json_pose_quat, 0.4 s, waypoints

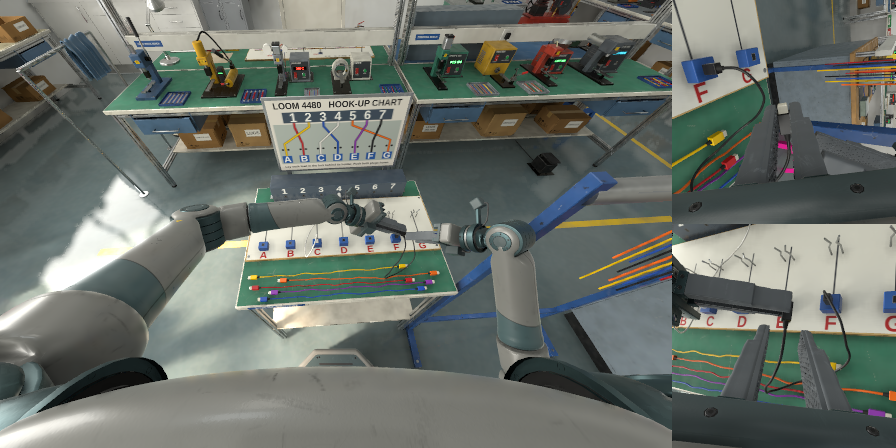R 500 -248 995, 47 47 -75, 6 -86 -50, 32. L 550 -218 965, 6 -87 -50, 3 -50 87, 13. Base. Head 0 54. Camera 128 -2 1594, 58 0 -82, 0 -100 0
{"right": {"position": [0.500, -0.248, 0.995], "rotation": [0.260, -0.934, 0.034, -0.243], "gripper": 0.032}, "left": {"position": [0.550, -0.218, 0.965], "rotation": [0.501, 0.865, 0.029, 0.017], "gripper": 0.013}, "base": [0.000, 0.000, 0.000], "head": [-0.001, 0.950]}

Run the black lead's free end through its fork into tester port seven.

{"left": {"position": [0.549, -0.217, 0.965], "gripper": 0.000}, "head": [-0.002, 0.950]}
